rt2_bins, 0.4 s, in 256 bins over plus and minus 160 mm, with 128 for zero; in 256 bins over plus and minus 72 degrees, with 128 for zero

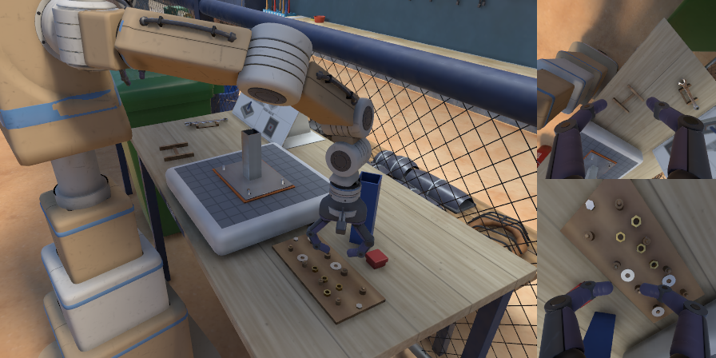R 361 -530 43, -1 -1 -100, -60 80 0, 34, tips 0 -26 130, 0 25 130. L 293 310 252, 0 0 -100, 84 55 0, 57, tips 0 37 146, 0 -36 146. Base. Camera -156 -947 599, 54 68 -50, 78 -62 -1

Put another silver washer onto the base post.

0 128 129 125 128 128 128 187 128 128 128 128 128 128 128 128 128 128 128 128 140 128 128 128 128 128 128 128 128 128
